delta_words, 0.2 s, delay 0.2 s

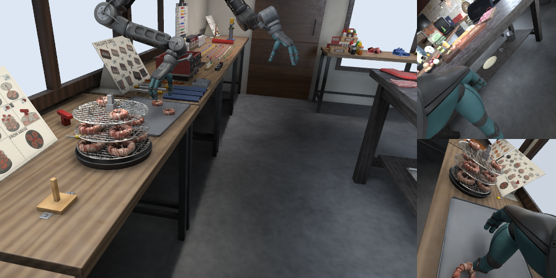R -183 399 1321, 0 100 1, -68 1 -73, 68, tips 15 5 125, 23 88 126, 7 88 126, -10 40 66. L 368 265 1522, 0 100 0, -86 0 52, 96, tips 15 12 123, 21 -106 124, 4 -106 125, -13 -107 122. Base. Camera 1368, 2 42 91, 100 -5 0

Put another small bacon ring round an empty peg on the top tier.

R right 6 down 44 away 60 ccw 2t500500500i500500500m500499500r500500500 L left 1 B500500500
